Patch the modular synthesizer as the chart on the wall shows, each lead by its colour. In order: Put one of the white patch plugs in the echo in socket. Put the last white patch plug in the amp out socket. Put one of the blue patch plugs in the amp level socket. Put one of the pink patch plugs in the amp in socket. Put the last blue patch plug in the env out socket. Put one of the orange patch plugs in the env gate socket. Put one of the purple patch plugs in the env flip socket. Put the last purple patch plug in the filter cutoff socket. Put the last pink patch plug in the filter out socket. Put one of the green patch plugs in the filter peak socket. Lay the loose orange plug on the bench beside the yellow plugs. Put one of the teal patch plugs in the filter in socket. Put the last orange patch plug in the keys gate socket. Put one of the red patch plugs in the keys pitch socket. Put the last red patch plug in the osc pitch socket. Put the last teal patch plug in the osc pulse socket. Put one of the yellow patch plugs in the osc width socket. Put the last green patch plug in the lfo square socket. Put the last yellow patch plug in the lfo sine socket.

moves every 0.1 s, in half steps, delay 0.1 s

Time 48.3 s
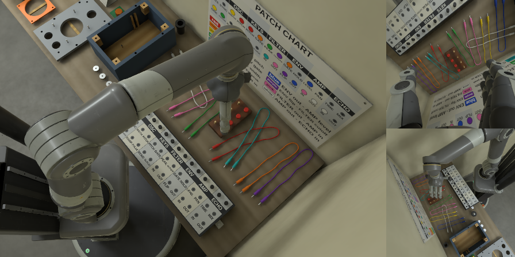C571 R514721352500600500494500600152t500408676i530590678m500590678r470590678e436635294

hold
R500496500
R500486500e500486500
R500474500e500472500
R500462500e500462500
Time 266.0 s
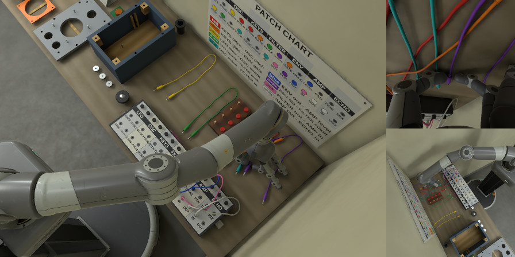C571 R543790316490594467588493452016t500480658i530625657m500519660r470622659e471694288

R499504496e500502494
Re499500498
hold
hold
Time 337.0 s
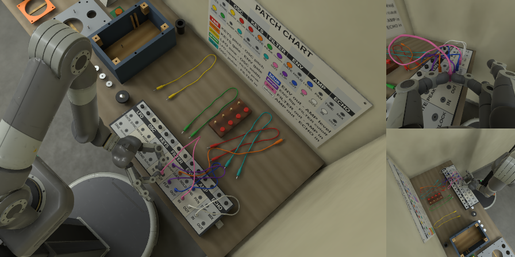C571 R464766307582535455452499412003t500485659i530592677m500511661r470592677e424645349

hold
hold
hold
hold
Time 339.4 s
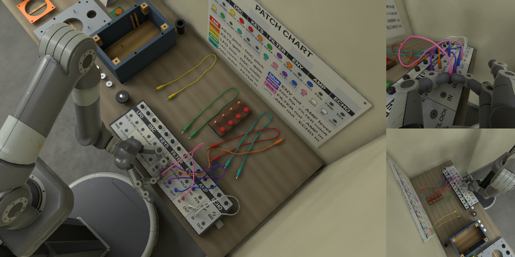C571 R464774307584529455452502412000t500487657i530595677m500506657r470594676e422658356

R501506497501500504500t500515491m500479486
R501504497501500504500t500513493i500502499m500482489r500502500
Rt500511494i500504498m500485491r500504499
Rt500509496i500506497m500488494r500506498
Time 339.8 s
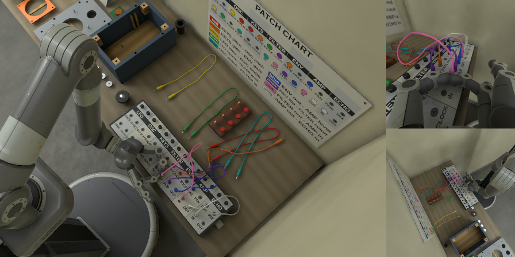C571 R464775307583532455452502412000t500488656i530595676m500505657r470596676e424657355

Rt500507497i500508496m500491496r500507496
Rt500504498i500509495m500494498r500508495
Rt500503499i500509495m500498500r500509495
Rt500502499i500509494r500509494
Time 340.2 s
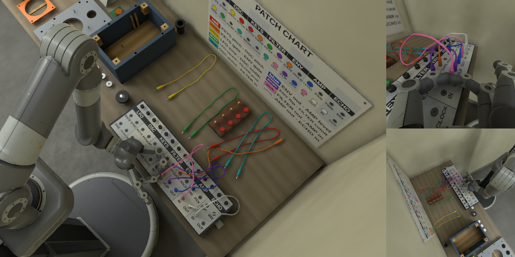C571 R464775307583533455452502412000t500488657i530603672m500505657r470603672e424656355

Ri500508494r500508495
Ri500507495r500506496
Rr500505497
Ri500503498
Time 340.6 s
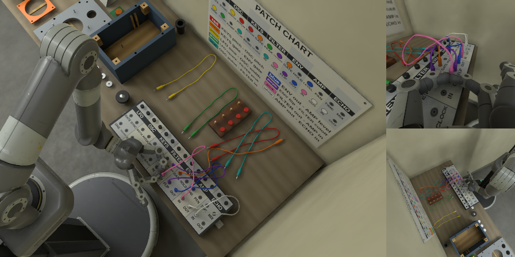C571 R464775307583533455452502412000t500487658i530613665m500506658r470614665e424656355

Rm500498500r500501499
R496496501t500502499i500502498m500500501r500501499
R487490505t500497500i500505496m500506502r500505496
R477484511t500493500i500508494m500511501r500507494
R470478516t500493500m500511501r500506494e477478503
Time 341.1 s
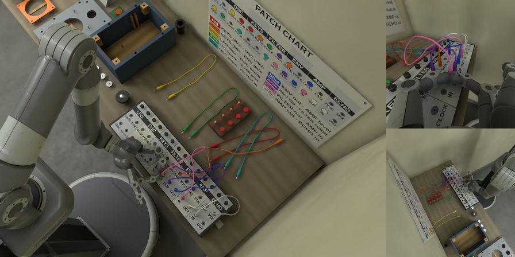C571 R463774308583533455452502412000t500486658i530618662m500508659r470618662e422655355

R468470517e478470498
R471462518i500501499r500503497e472460494
R470448516r500503497e466444485
R468432517r500503497e462428474
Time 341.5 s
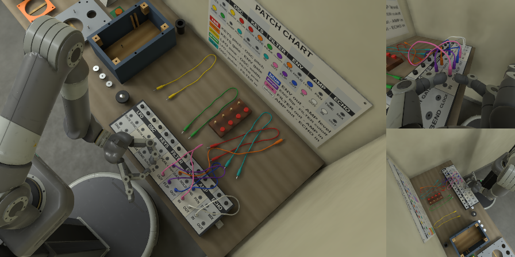C571 R456767312583533455452502412015t500480658i530625657m500518660r470620661e417648355

R474432515r500503497e464430469
R480446510r500506495e472446472
R490470506
R497490503r500505496
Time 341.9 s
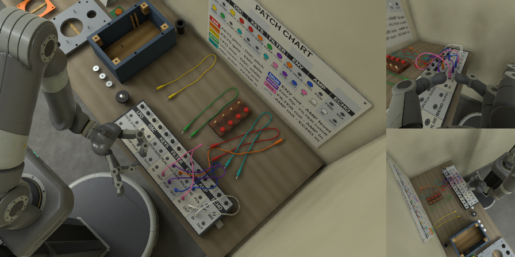C571 R450754315583533455452502412016t500479658i530623658m500519660r470619662e409633348

Rr500503497
hold
hold
R507508495
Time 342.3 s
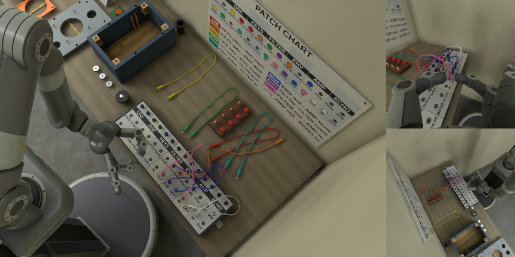C571 R449752315583533455452502412016t500479658i530623659m500519660r470624658e408632348

R519520488501496502500
R529530482501494504500
R534538478501492504500
R535542475501490504500e545538506
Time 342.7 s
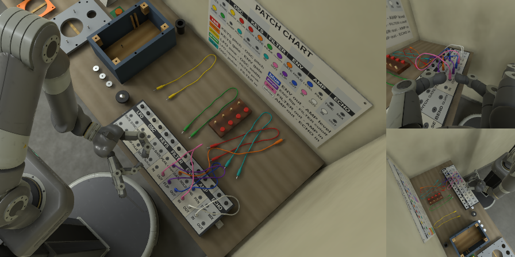C571 R453756313584534457454501411016t500479658i530623659m500519660r470625657e412636349

R533542476504490505500e547538499
R532534478504492505500e539530495
R527522483e530520494
R525514488e525514492
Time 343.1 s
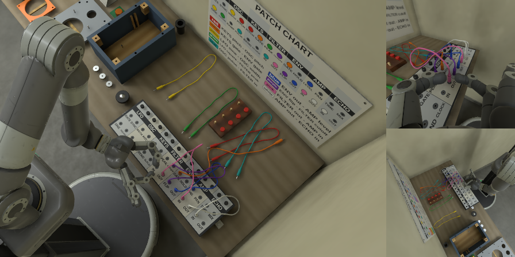C571 R460764308585536463459502409016t500479658i530623659m500519660r470625657e421644349

R524512490e520510492
R520508490e516508491
R515506494
R508504499
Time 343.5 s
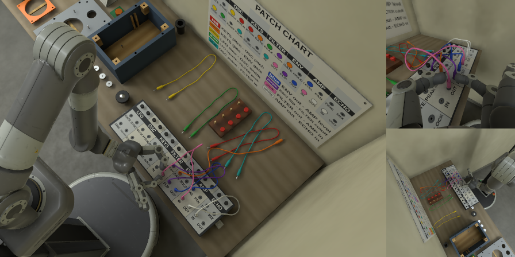C571 R466768305585537464460502408016t500479658i530623659m500519660r470625657e426647348

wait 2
Rt500502500m500499500
Rt500505500m500495500
hold
Rt500504500m500495500
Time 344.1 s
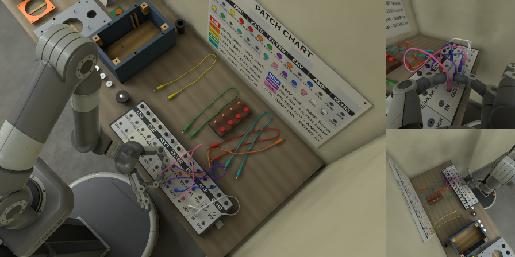C571 R467769305585537464460502408013t500481658i530623659m500517660r470625657e427647348

Rt500504500m500495500
Rm500495500
Rt500504500m500495500
Rt500504500m500495500
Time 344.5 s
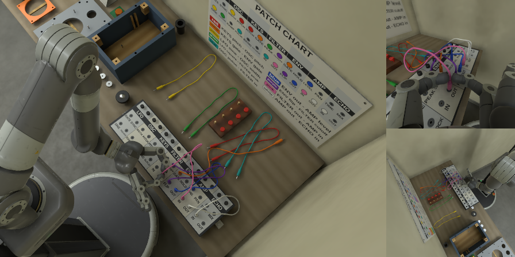C571 R467768305585537464460502408003t500485658i530623659m500511660r470625657e427647348

Rt500501499m500498499
Rt500506496i500499501m500489494r500495504
Rt500511493i500495504m500483489r500493506
Rt500512493i500491507m500482489r500493506
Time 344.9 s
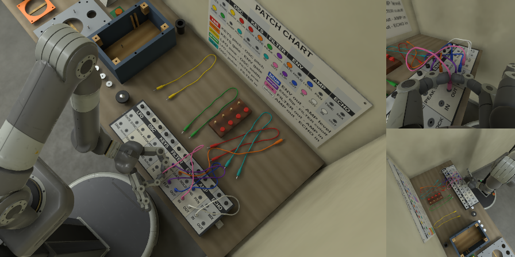C571 R467768305585537464460502408000t500486658i530623659m500510661r470624658e427647348

Ri500492506m500482489r500492506
Ri500492506r500492506
R498502501i500492505r500492505
R497504503t500509495i500492505m500486492r500492505
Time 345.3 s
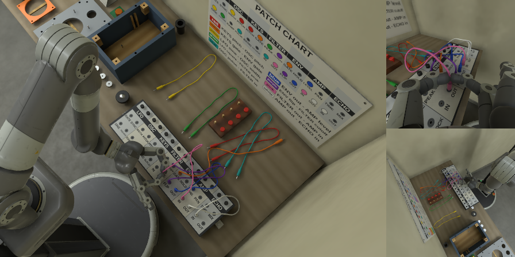C571 R467768305585537464460502408000t500487658i530614665m500508660r470615665e427647348

R495504504i500492505m500485491r500492505
R497506503t500511493i500492505m500482488r500492505
R499508503t500513492i500493504m500479486r500492505
R501508502t500515491i500496502m500477484r500492504
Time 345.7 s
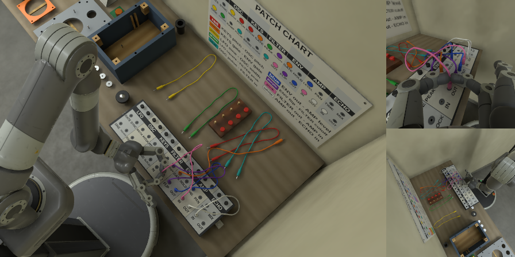C571 R467769306585537464460502408000t500487658i530603673m500508660r470604672e426648348

R501510502t500516490m500474482
R500512500t500517489i500498500m500473481
R500514500i500498501r500497501
Ri500497501
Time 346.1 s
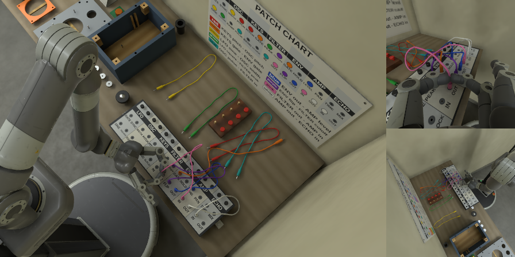C571 R467769306585537464460502408000t500488657i530599675m500508659r470597675e426649349

R498510501i500497501
R498514501
R498520501
R498524501
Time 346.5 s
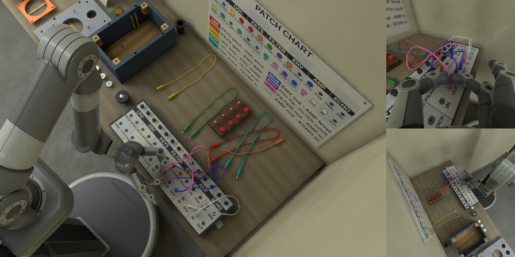C571 R467771306586537464460502408000t500488657i530595676m500508659r470594676e426650349

R498526501
R498528501
hold
R498520501
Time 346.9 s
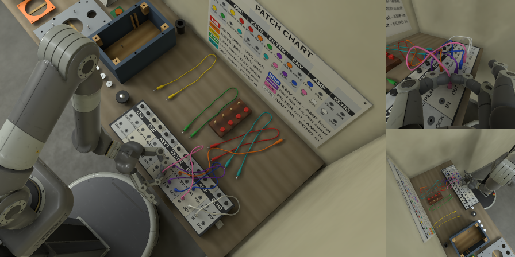C571 R467771306585538464460502408000t500487656i530594676m500508659r470594676e427650349

R496508501e500514506
R496508501
hold
hold
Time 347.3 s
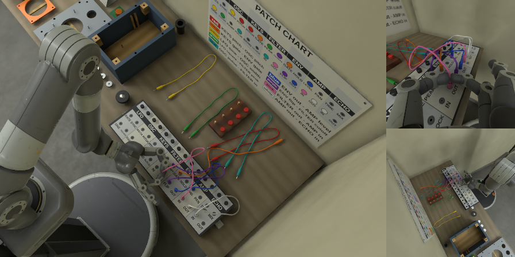C571 R467771306585538464460502408000t500487657i530594676m500508659r470594676e427650349

R498510501
R500500500500500500500
hold
hold
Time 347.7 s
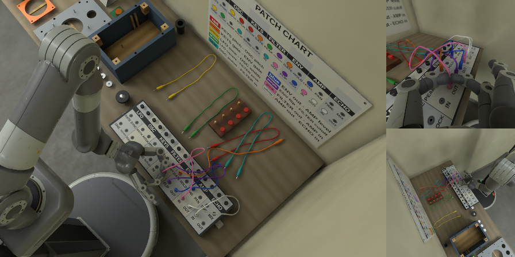C571 R467771306585538464460502408000t500487657i530594676m500508659r470594676e427649348

R500504500
hold
R500500500500500500500
hold
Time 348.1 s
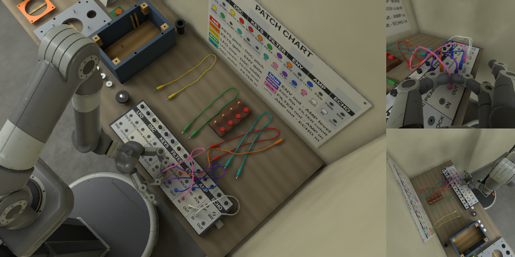C571 R467771306585538464460502408000t500488657i530594676m500508659r470594676e427649349

hold
hold
R500500500
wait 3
Rm500474481r500501500
Rt500510493i500508496m500482487r500508496
Rt500499498i500520489m500498496r500517491
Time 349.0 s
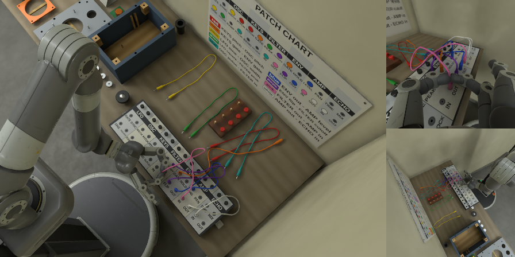C571 R467770306585538464460502408000t500488657i530595676m500508659r470595676e427649348

Rt500491501i500522487m500510500r500522487
Rt500490502i500519487m500512501r500521485
Rt500491502i500513490m500512502
Rt500496501m500505502r500508493
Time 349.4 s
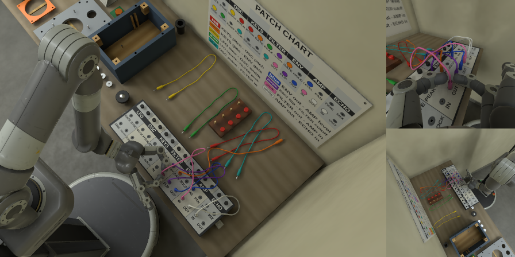C571 R467770306585538464460502408014t500480658i530619662m500518659r470619662e427649348

Rm500501501r500504497
R498500501m500499500
R483498507497500499500
R467490513
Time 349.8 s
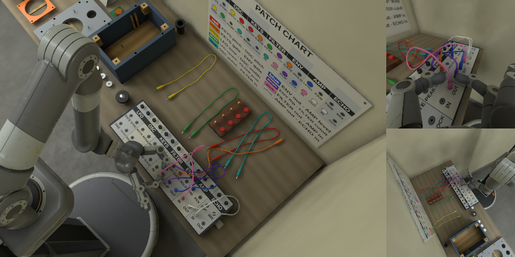C571 R467770306585538464460502408020t500478658i530625657m500520660r470625657e427649349

R462466519
R469442525500498500500e466432479
R489428537500496504500e474404446
R507424551498496512500e476392419
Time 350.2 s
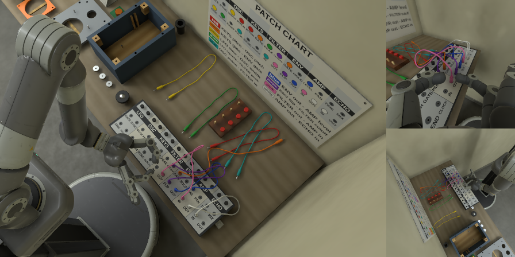C571 R459761311586538465461501408020t500478658i530625657m500520660r470625657e419641349

R517440560494492522500e486396405
R521462563491486532500e495416401
R523476564493482535500e496432405
R521482558494484533500
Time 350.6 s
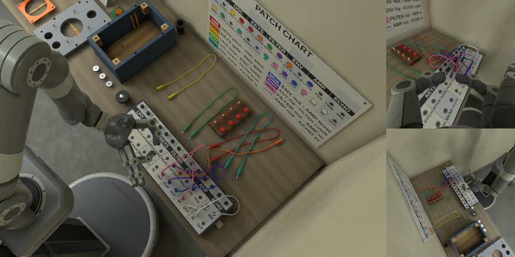C571 R463750325580552469470490405020t500478658i530625657m500520660r470625657e416619329

R518484551494486528500
R516486550494486528500
R517488547494486528500
R518488545495486526500
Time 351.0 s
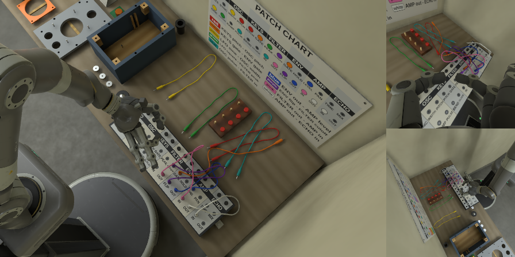C571 R466747337569567474483479404020t500478658i530625657m500520660r470625657e414611315

R516488545495486526500
R517488547495486526500
R519490548494486528500
R525498557493484535500e549518478
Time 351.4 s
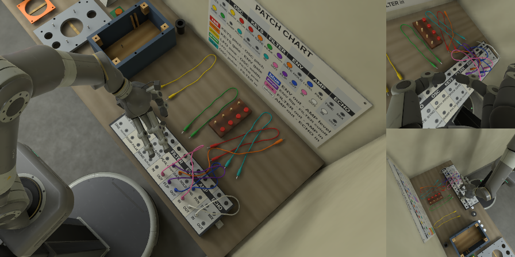C571 R469744347557579477498473404019t500478658i530625657m500520660r470625657e415609309

R533504567492482540500e581538476
R540524557490478545500e596556481
R542552535490476549500e604576486
R540572514488474552500e607592487
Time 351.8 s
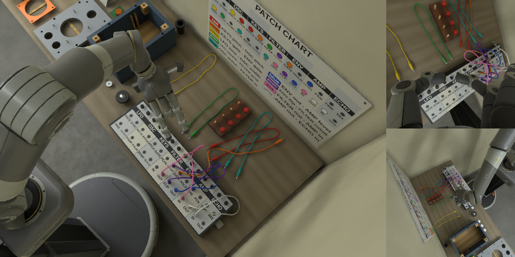C571 R476748360533591477521469407019t500478658i530625657m500520660r470625657e430616305

R540580497488474552500e603604487
R536582488488476552500e592614489
R532580487490476551500
R530574490491478547500
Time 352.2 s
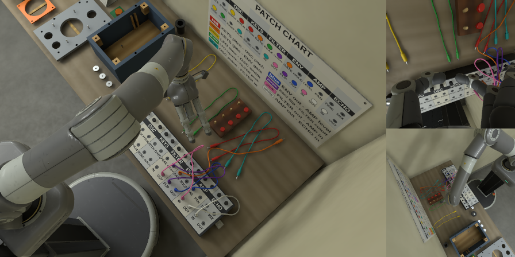C571 R484765359499596471550475417019t500478658i530625657m500520660r470625657e453640303

R525562492491482538500e549616509
R515544494495486526500e533590502
R507520495e514542499
R502502499500498500500
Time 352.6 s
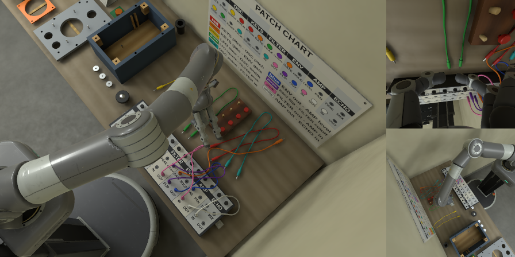C571 R488777357479591465565486425019t500478658i530625657m500520660r470625657e464664305

R500498500499500498500
hold
R500500500
R497506497
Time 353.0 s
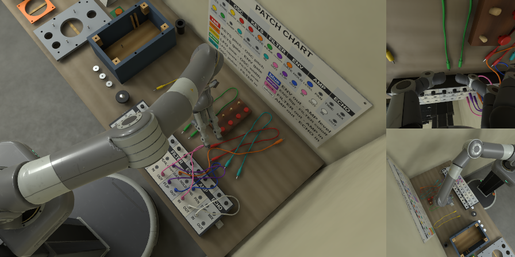C571 R488777357479591464565486425019t500478658i530625657m500520660r470625657e464666305

R493522494e510522487
R490536491500498500500e514534481
R488544487e511528489
R489542489e507522495
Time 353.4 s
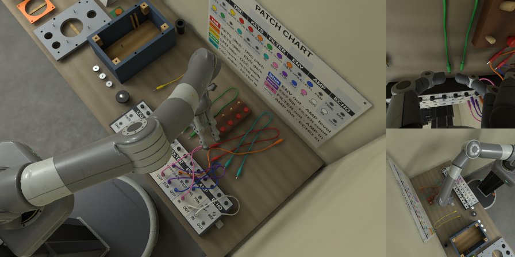C571 R487783356480591464566485426019t500478658i530625657m500520660r470625657e466669303

R494532496e504518499
R497522499e503514501
R499514498e503510501
R499510498
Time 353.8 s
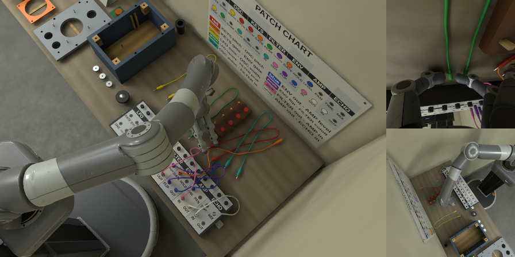C571 R486790355480591464566485426019t500478658i530625657m500520660r470625657e467674302

hold
hold
hold
hold
hold
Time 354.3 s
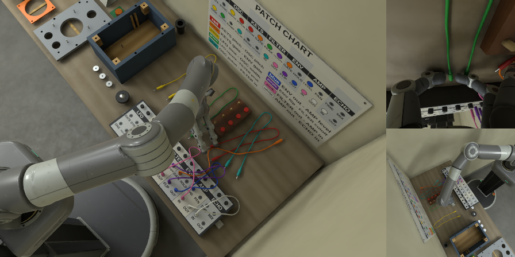C571 R485790355480591464566486426019t500478657i530625657m500520660r470625657e467674302

Rt500502501m500496500
Rt500504501m500495500
Rm500495500
Rt500504501m500495500
Rm500495500
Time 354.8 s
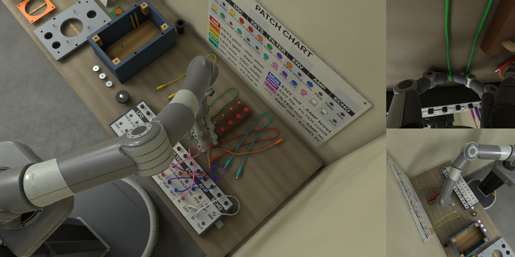C571 R485790355480591464566486426010t500482658i530625657m500515660r470625657e467674302

Rt500503500m500495499
Rt500504500m500495500
Rt500501500m500499500
Rt500503498i500499501m500494496r500499501
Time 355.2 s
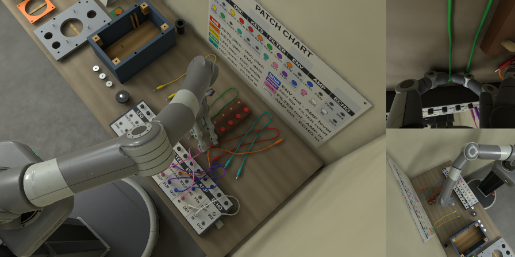C571 R486790355480591464566486426004t500484658i530625657m500511661r470625657e467674302

Rt500503498i500496503m500492496r500496503
Rt500504498i500495504m500491496r500495505
R500498500i500495504m500491495r500495504
R500496500t500505497i500492506m500490494r500493506
